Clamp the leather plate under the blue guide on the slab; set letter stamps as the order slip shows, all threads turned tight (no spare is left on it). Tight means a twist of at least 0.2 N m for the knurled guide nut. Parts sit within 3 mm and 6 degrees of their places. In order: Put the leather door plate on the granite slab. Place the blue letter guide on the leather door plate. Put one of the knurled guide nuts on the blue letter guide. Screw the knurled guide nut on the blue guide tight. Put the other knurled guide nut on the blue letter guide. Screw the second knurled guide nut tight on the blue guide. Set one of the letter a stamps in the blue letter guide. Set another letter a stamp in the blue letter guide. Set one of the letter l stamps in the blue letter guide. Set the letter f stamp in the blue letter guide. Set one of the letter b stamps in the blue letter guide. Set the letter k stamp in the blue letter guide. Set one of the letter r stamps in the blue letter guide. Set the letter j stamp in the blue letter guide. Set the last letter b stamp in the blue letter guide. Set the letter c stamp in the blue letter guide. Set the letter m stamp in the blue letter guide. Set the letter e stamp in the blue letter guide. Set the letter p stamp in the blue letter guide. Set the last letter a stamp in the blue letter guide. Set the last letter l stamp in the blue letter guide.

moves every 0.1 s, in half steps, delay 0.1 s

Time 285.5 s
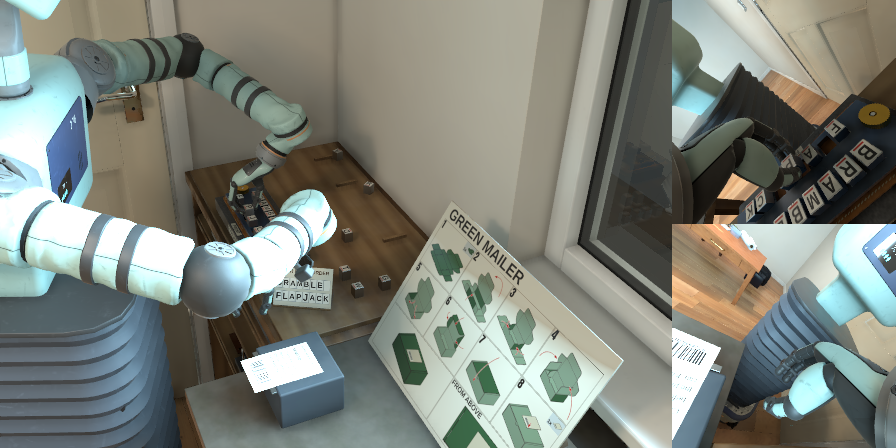C533 R464707498497600498400497503030t512518604i521561606m505561605e462645437 L453714591500600500592500540014t513474604i520448605m505447605e418647634

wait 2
L498500498502500498500
L496504497503498496500
L496506497505496497500
L496506497
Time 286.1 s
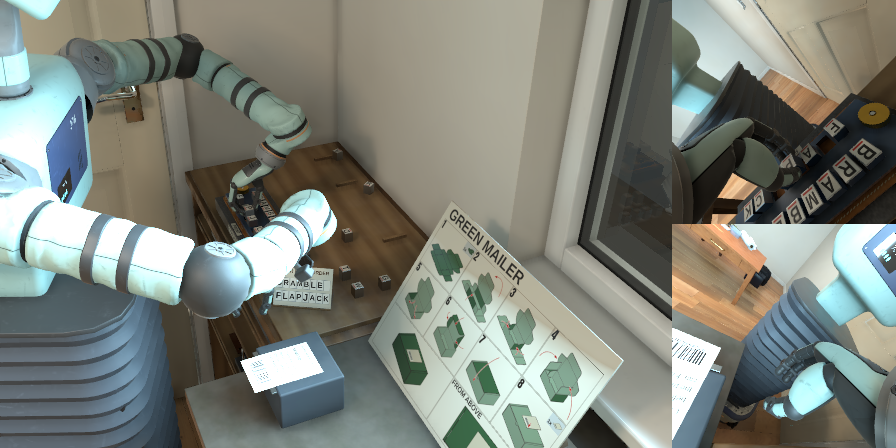C533 R464707498497600498400497503030t512518604i521561606m505561605e462645437 L453715591501600501591499541014t513474604i520448605m505447605e418647635

L498508500502498498500
L498508500
L498504498
hold
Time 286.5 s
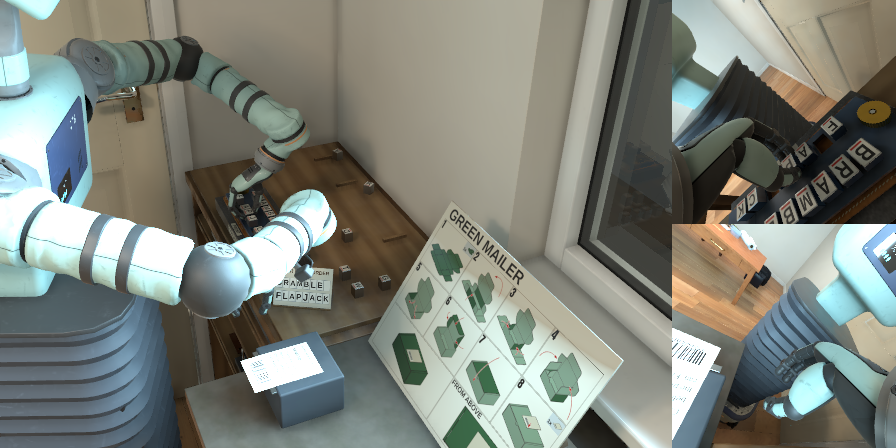C533 R464707498497600498400497503030t512518604i521561606m505561605e462645437 L453717591502600503591497542014t513474604i520448605m505447605e418649634

hold
Lt501489497i499506498m500505498
Lt500497499i500502499m500501499
Lt500501500i500499500m500499500
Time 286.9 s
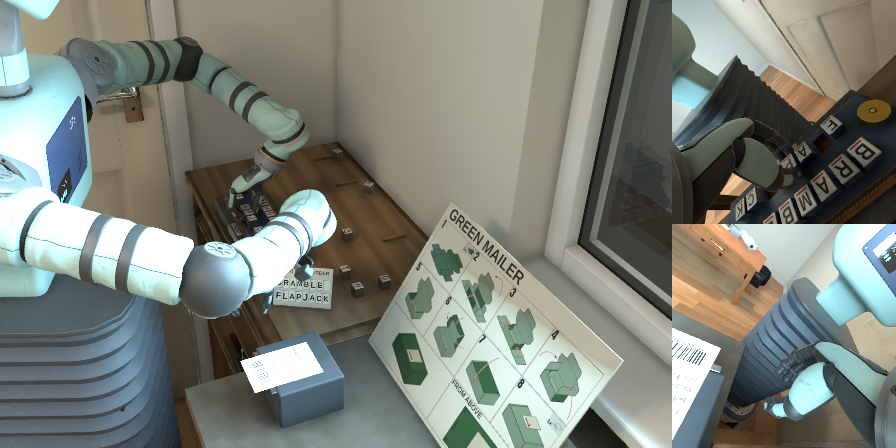C533 R464707498497600498400497503030t512518604i521561606m505561605e462645437 L453718591502600503591497542014t513475604i520448605m505447605e418649634

Lt500501500i500498500m500499500
Lt500501500i500498500m500498500
Lt500502500i500497500m500497500
Lt500506500i500494500m500494500
Li500494500
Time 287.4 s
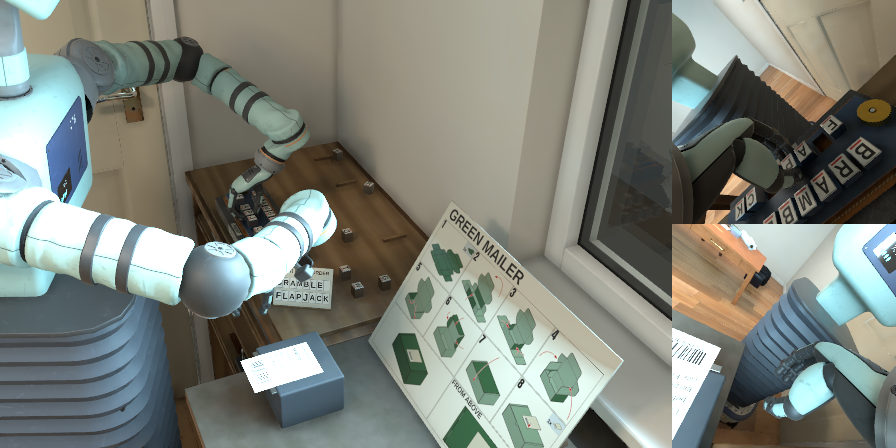C533 R464707498497600498400497503030t512518604i521561606m505561605e462645437 L453718591502600503591497542019t513477604i520445605m505445605e418649634

Lt500504500
Lt500501500
hold
hold
L498492500
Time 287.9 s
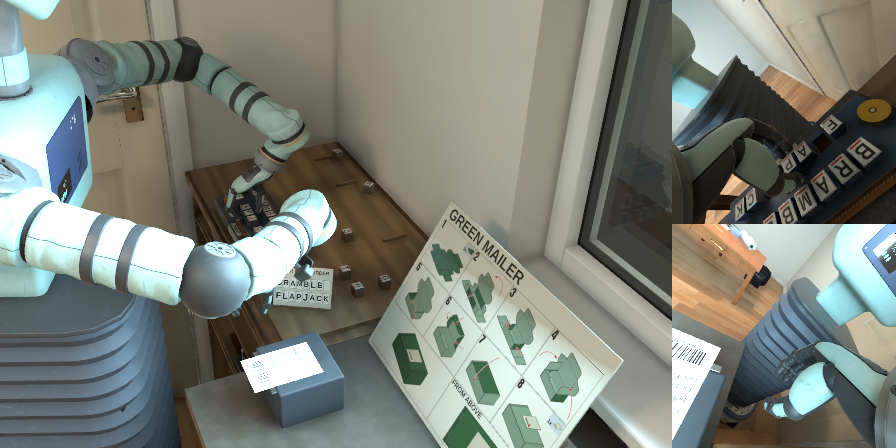C533 R464707498497600498400497503030t512518604i521561606m505561605e462645437 L453718591502600503591497542030t513482604i520439605m505440605e418649634

L498478500
L500466502500496500500
L508470513500482500500
L516484529500464500500
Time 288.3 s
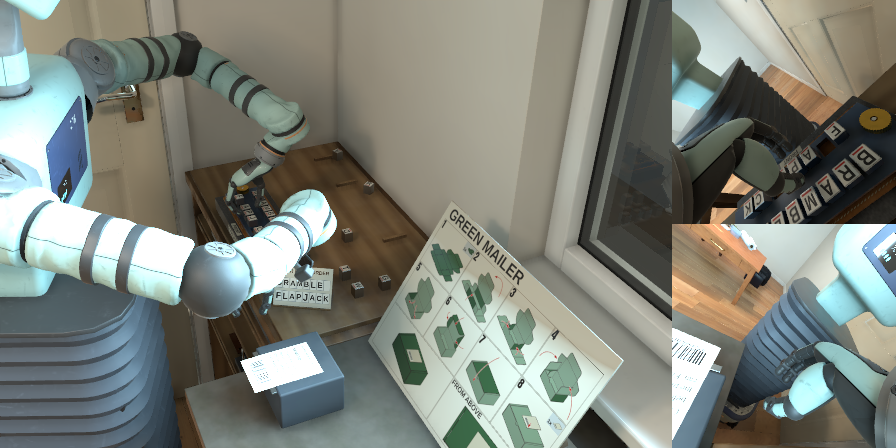C533 R464707498497600498400497503030t512518604i521561606m505561605e462645437 L453713592502600503589497545030t513482604i520439605m505440605e417646635

L525494546498446500500
L531496560498432500500
L533496562500426500500
L535496562500426500500
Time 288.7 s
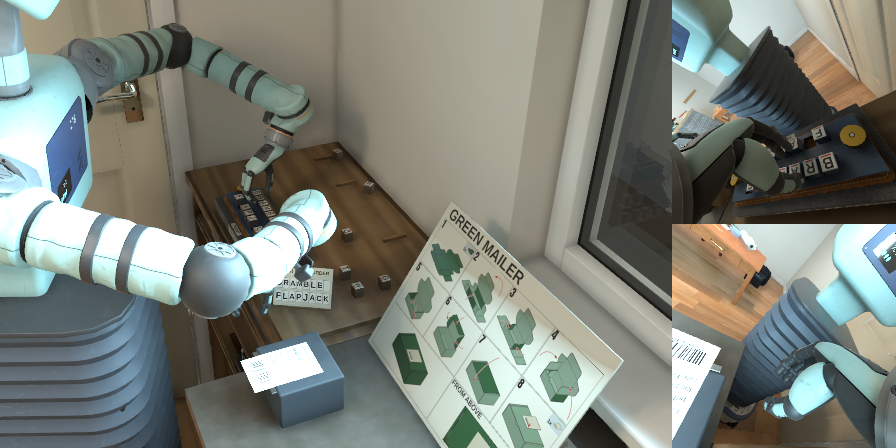C533 R464707498497600498400497503030t512518604i521561606m505561605e462645437 L459712603500600503561498579030t513482604i520439605m505440605e412643638

L534498564500426498500
L535502562500426498500
L534504564500426498500e487492506
L534504564500426498500
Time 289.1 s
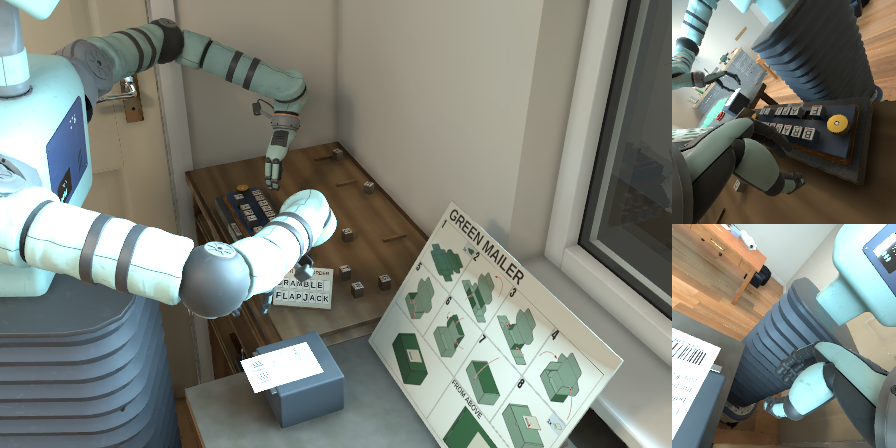C533 R464707498497600498400497503030t512518604i521561606m505561605e462645437 L467713618498600502509498600030t513482604i520439605m505440605e407641640

L534504564500426498500
L535506562500426498500
L535506562500426498500
L533506562500426498500e488512502
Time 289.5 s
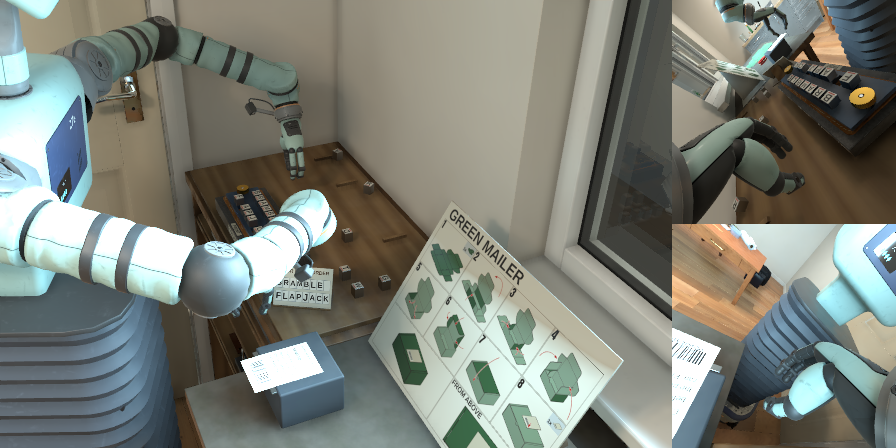C533 R464707498497600498400497503030t512518604i521561606m505561605e462645437 L475715633498600501454498589030t513482604i520439605m505440605e403640641

L533506562500426498500
L535506560502426498500
L535506560502424498500
L535506560502424498500
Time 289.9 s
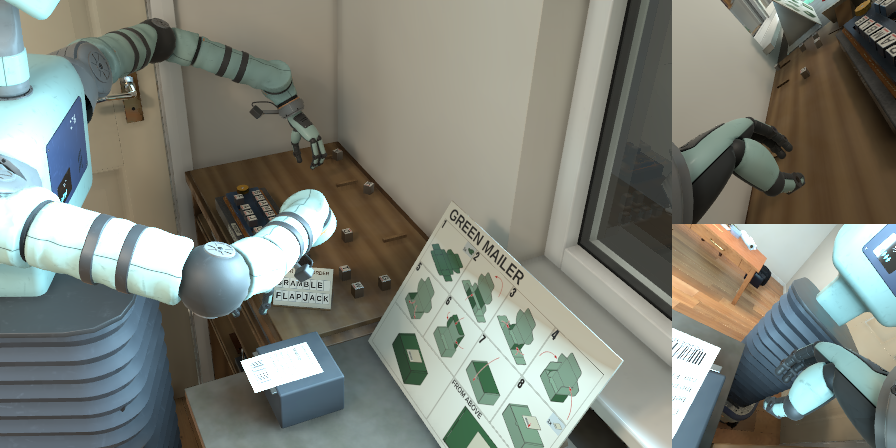C533 R464707498497600498400497503030t512518604i521561606m505561605e462645437 L483717647498600500413499550030t513482604i520439605m505440605e402641642

L535506560502426498500
L535506560502426498500
L535506560502426498500e549488485
L535506560502426498500
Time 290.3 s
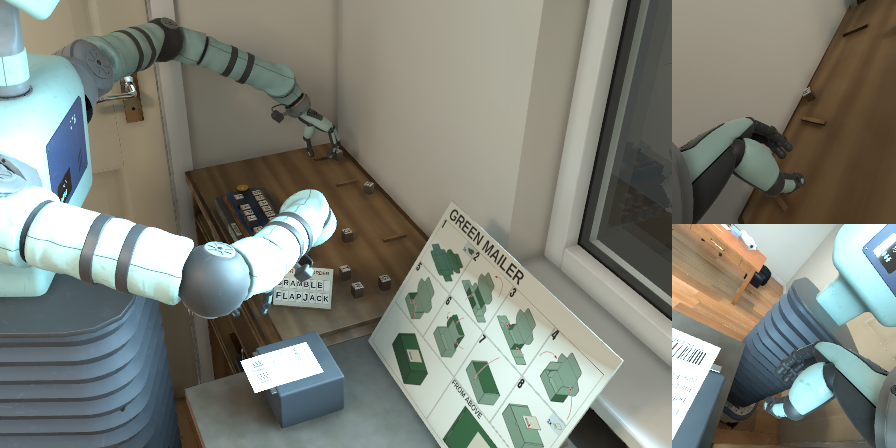C533 R464707498497600498400497503030t512518604i521561606m505561605e462645437 L491719662499600499400499494030t513482604i520439605m505440605e406640641

L535504560502426498500
L534504554502432498500
L526502541502448498500
L518502525504466501500
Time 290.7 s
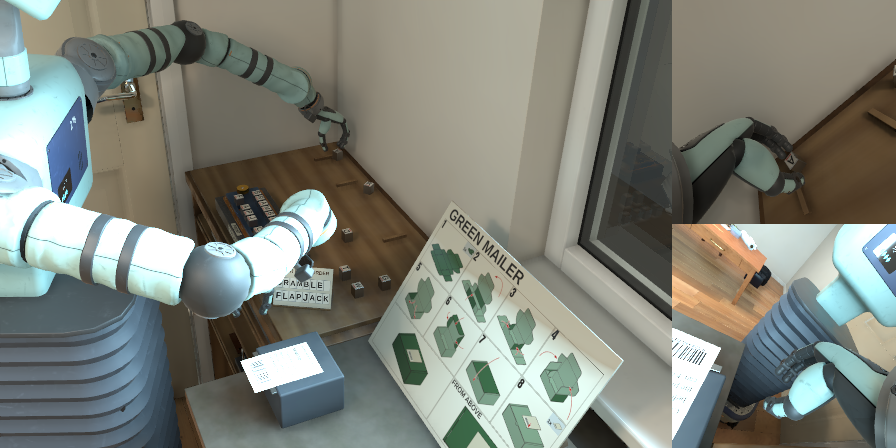C533 R464707498497600498400497503030t512518604i521561606m505561605e462645437 L498721675500600499416500445030t513482604i520439605m505440605e419640636

L508500511504482501500
L500498500
hold
hold
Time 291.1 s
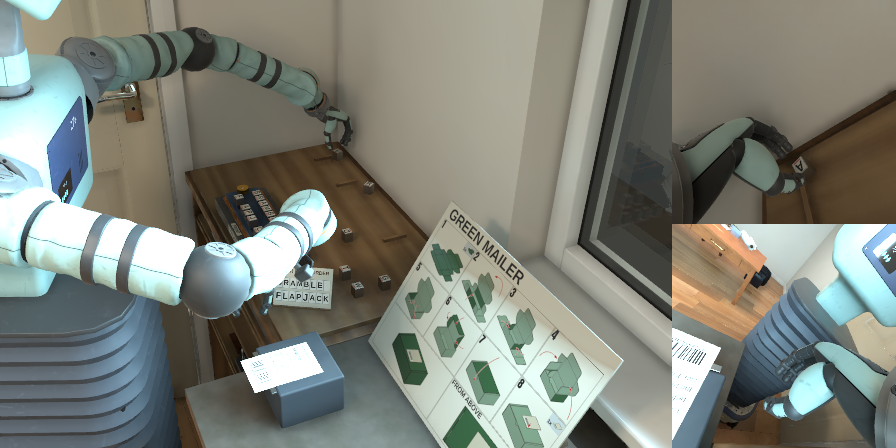C533 R464707498497600498400497503030t512518604i521561606m505561605e462645437 L500721678500600500424500436030t513482604i520439605m505440605e424642632

hold
hold
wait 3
L497494495
hold
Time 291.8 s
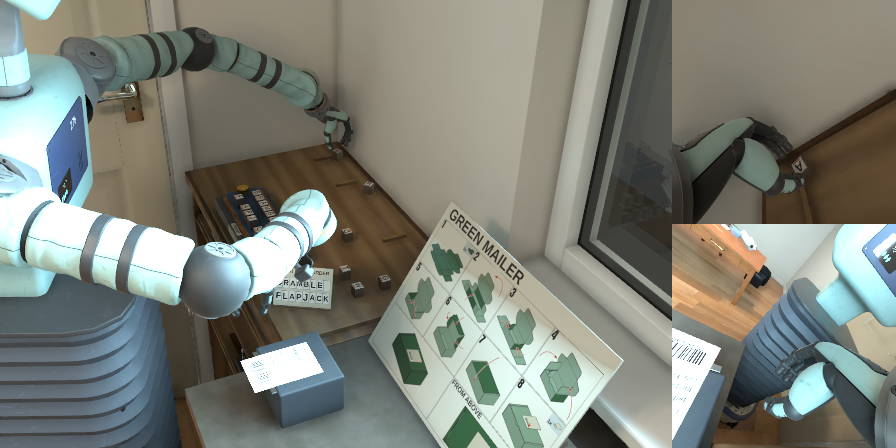C533 R464707498497600498400497503030t512518604i521561606m505561605e462645437 L500722678500600500423500436030t513482604i520439605m505440605e424642632

L497494495
hold
hold
L496498497
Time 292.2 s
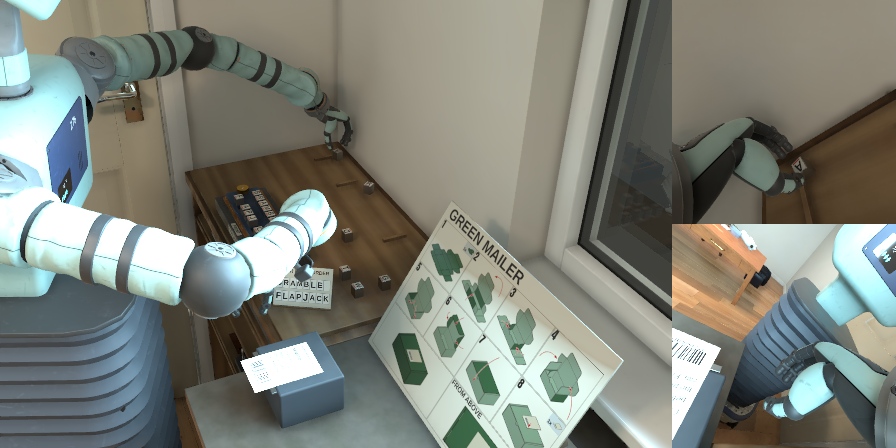C533 R464707498497600498400497503030t512518604i521561606m505561605e462645437 L500721678500600500423500436030t513482604i520439605m505440605e424642632

L497506495t500495500i500505500m500504500
L497512493
L497516495498502500500t500495500i500505500m500504500
L497516495t500496500i500505500m500504500
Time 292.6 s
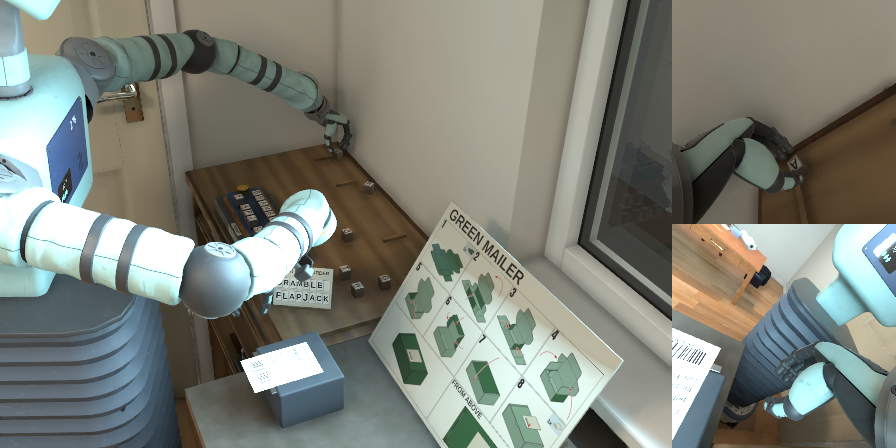C533 R464707498497600498400497503030t512518604i521561606m505561605e462645437 L500724677500600500423500436022t513478604i520443605m505443605e425644632

L495508495500500500500t500497500i500505500m500504500
L496498497t500497500i500505500m500504500
Lt500501500i500501500m500499500
Lt500494498i500503499m500501499
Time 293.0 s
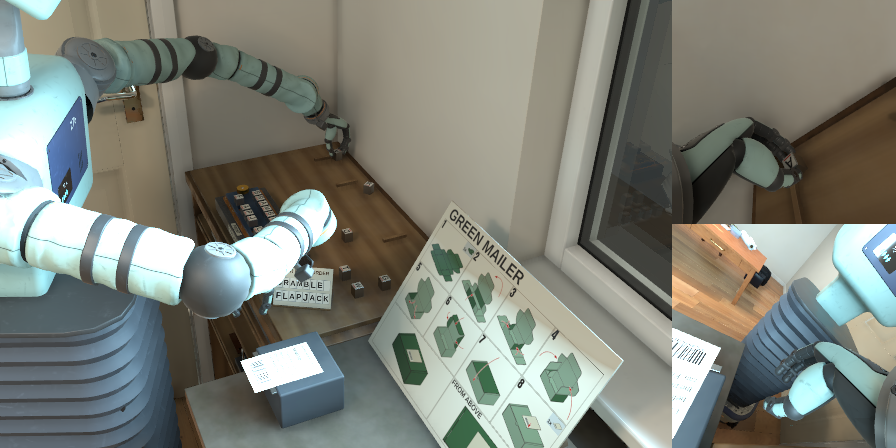C533 R464707498497600498400497503030t512518604i521561606m505561605e462645437 L500726677500600499423500436017t513476605i520447606m505446605e425646631

Lt501487496i499505498m500504498
Lt502484495i499508497m500507497
hold
hold
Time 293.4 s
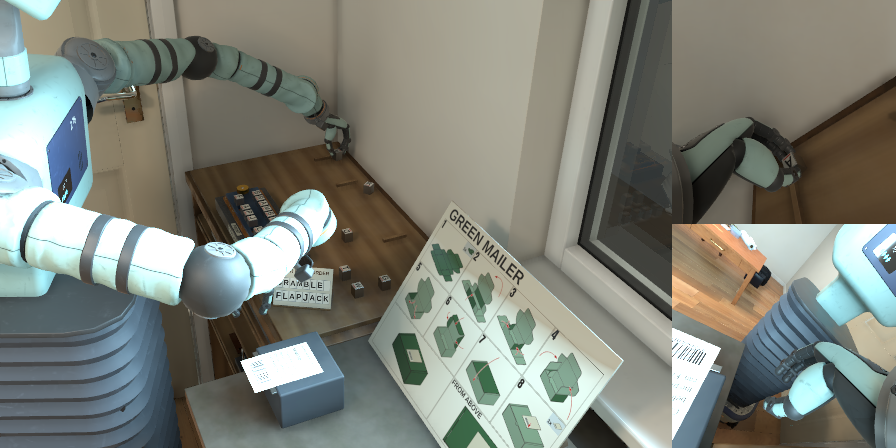C533 R464707498497600498400497503030t512518604i521561606m505561605e462645437 L500726677500600499423500436014t513474604i520448605m506446604e425647631

L497476495
L495460491500504500500
L489462478500520500500
L480474460500538500500
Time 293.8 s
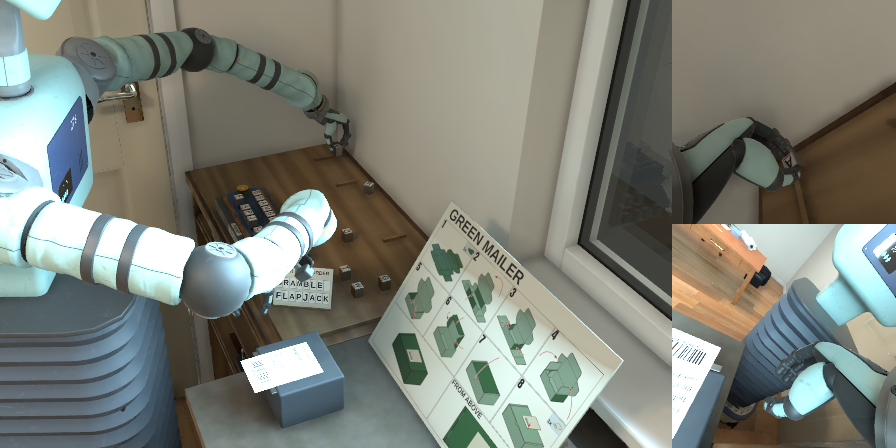C533 R464707498497600498400497503030t512518604i521561606m505561605e462645437 L500722676500600500421500439014t513474604i520448605m506446604e424643633

L473480443500554500500
L466482430500566500500
L465482426500574500500
L465482424498576500500
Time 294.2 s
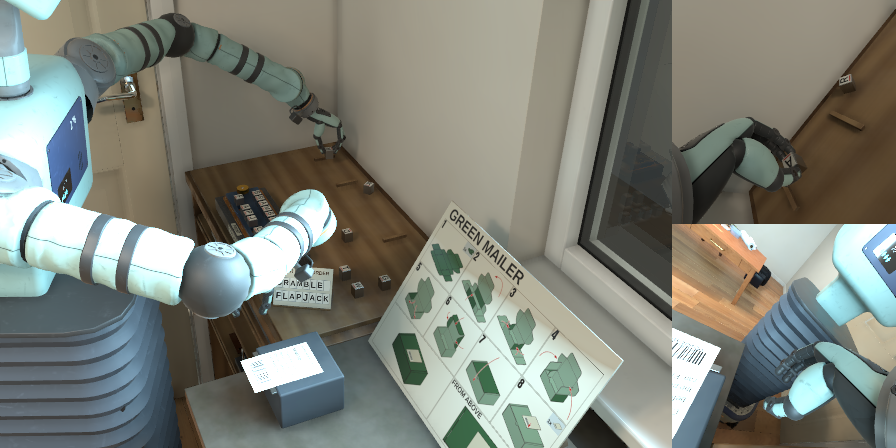C533 R464707498497600498400497503030t512518604i521561606m505561605e462645437 L494719664499600500403500477014t513474604i520448605m506447604e413637639

L465482424498576500500
L465482424498576500500e475506506
L465484424498576500500
L467484426498574500500
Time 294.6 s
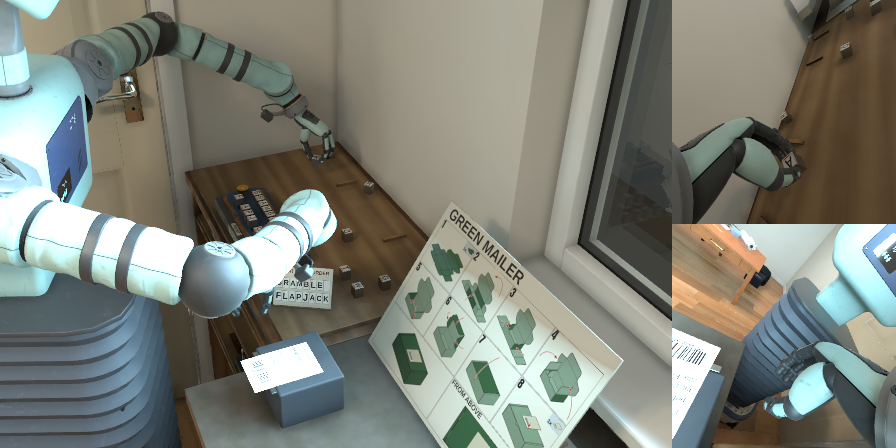C533 R464707498497600498400497503030t512518604i521561606m505561605e462645437 L487715648500600501406499534014t513474604i520448605m506447604e404638642

L465486424498574502500
L465484424498576502500
L465484426498576500500
L465484426498576500500
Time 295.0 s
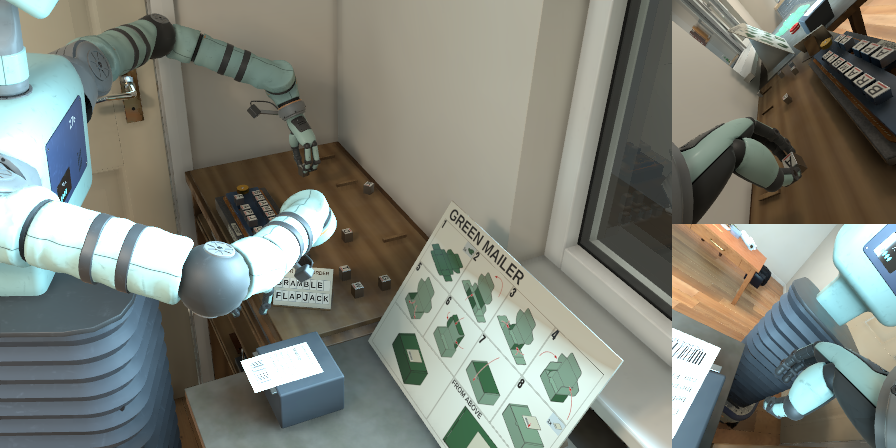C533 R464707498497600498400497503030t512518604i521561606m505561605e462645437 L480713632500600501439499579014t513474604i520448605m506447604e402639642

L465484424498576502500e526506492
L465484424500576502500
L465484424500576500500
L465486426500574502500
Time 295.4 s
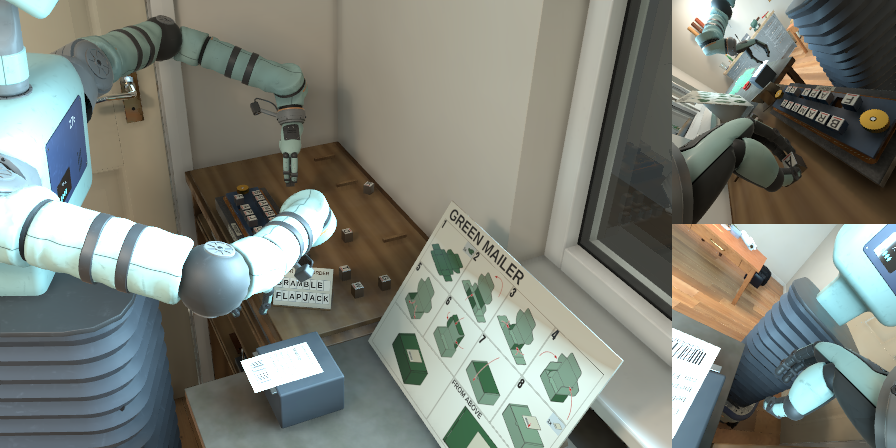C533 R464707498497600498400497503030t512518604i521561606m505561605e462645437 L473710616500600501491499600014t513474604i520448605m506447604e406640641

L465486426500574502500
L465488424498576502500
L465492424498576502500
L467496424500576502500
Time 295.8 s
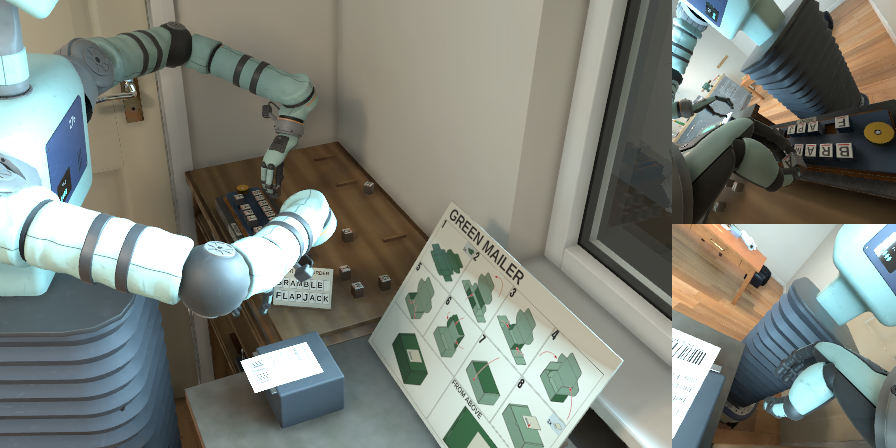C533 R464707498497600498400497503030t512518604i521561606m505561605e462645437 L466708600500600501546500589014t513474604i520448605m506447604e412642638

L467496426500574502500
L468498430500570500500
L473502441500556500500
L479510456500540502500
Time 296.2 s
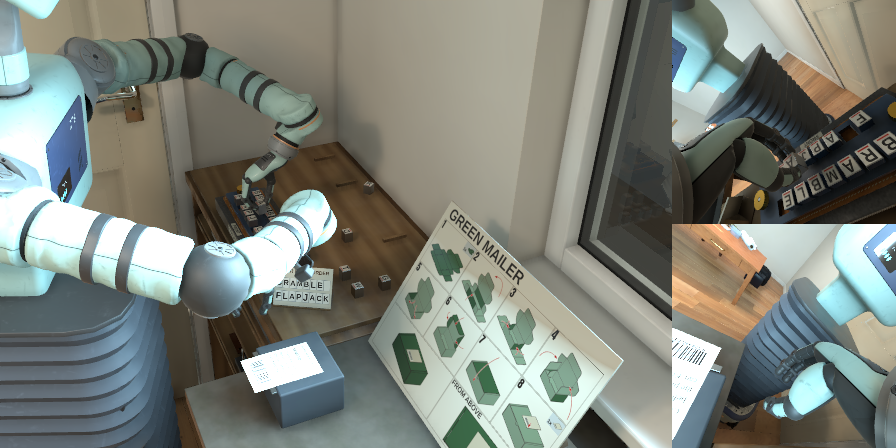C533 R464707498497600498400497503030t512518604i521561606m505561605e462645437 L460708584500600501585499552014t513474604i520448605m506447604e422646633

L488524476500522502500
L495532491500508500500
L496520497
L498504500t503485495i498508497m499506498
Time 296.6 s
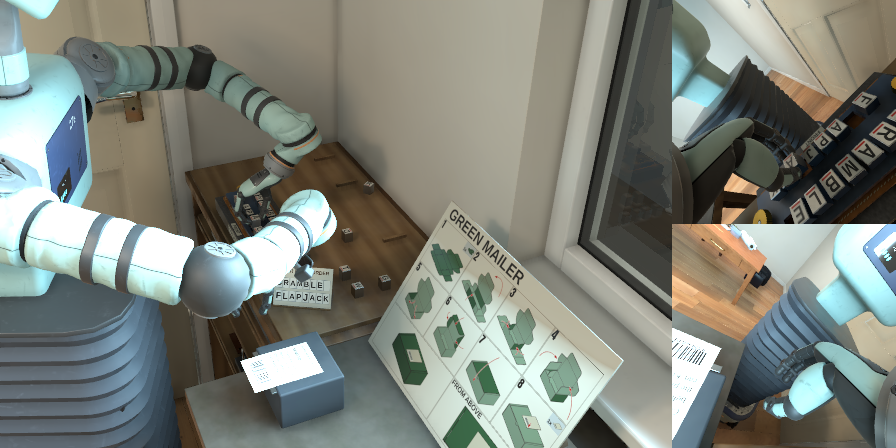C533 R464707498497600498400497503030t512518604i521561606m505561605e462645437 L458714580499600501592500539014t513474604i520448605m506447604e426651629

L498498500
hold
hold
hold
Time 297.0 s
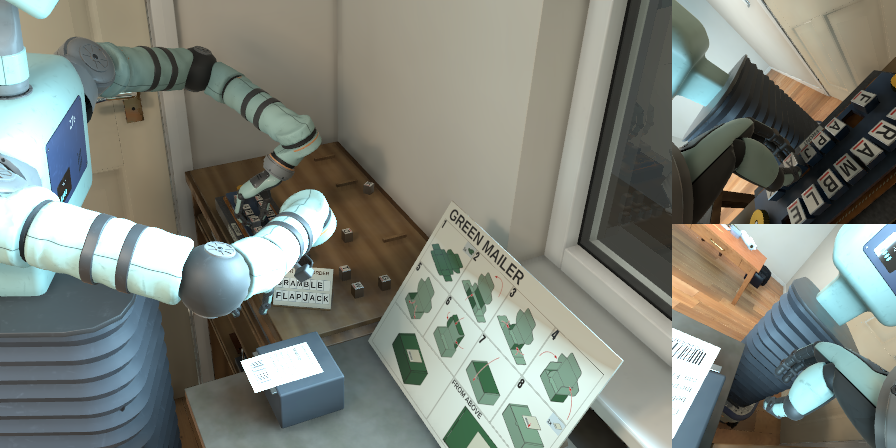C533 R464707498497600498400497503030t512518604i521561606m505561605e462645437 L458715580500600501592500540014t514474604i520447605m505447604e426652629

hold
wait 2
L500498500
hold
hold
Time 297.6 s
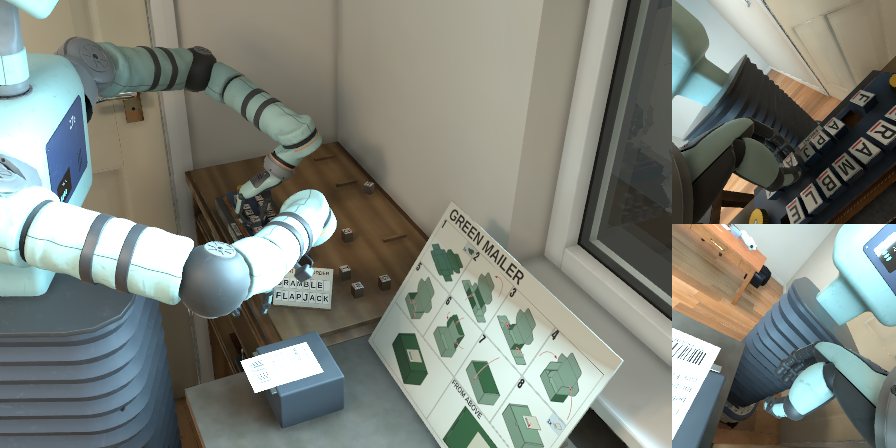C533 R464707498497600498400497503030t512518604i521561606m505561605e462645437 L458715580500600501592500540014t514474604i520447605m505447604e426652629

hold
L496498499496500499500
L496500499490498496500
L498502500490498496500t501485495
L498506500
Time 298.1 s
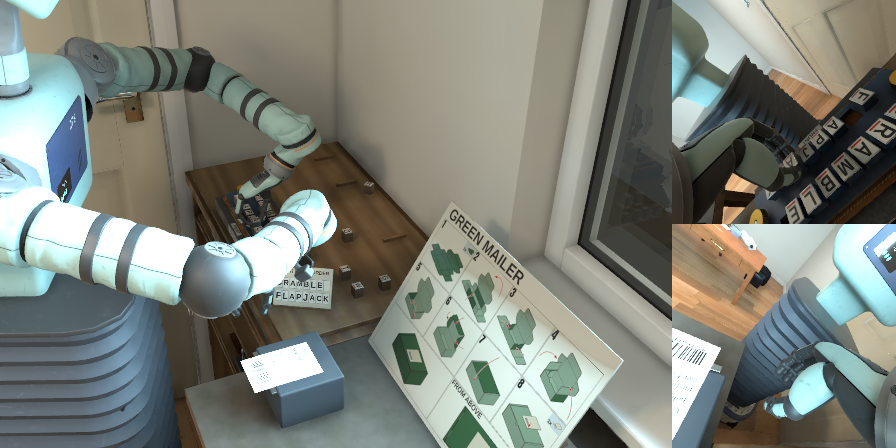C533 R464707498497600498400497503030t512518604i521561606m505561605e462645437 L458715580501600497592500540014t514474604i520447605m505447604e424652629

L498508498
L498508498
hold
hold
